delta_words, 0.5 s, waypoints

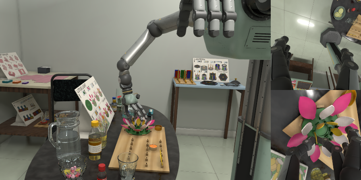R 0 459 1274, 23 96 -17, 79 -28 -55, 0, tips 0 -9 145, 23 78 145, 0 6 146, -23 78 145. L 105 -20 427, 0 100 0, -13 0 99, 126, tips 0 76 145, 23 -74 147, 0 -74 147, -23 -74 147. Base. Camera 530, 1 22 98, 100 -3 0

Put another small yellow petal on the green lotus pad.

R down 4t500505498i500500500m500490495r500500500 L right 0 tipaway 0 B500500500
